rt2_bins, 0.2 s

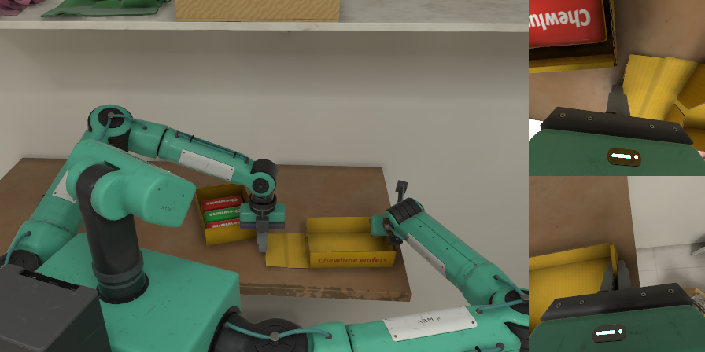R 698 -321 26, 64 25 -73, 36 -93 0, 7. L 546 -32 14, -2 1 -100, 36 -93 -2, 0. Base. Camera -427 -437 853, 80 32 -51, 37 -93 -2

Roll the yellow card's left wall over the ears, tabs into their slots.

0 128 128 128 128 128 128 237 129 127 134 111 122 128 255 128 128 128
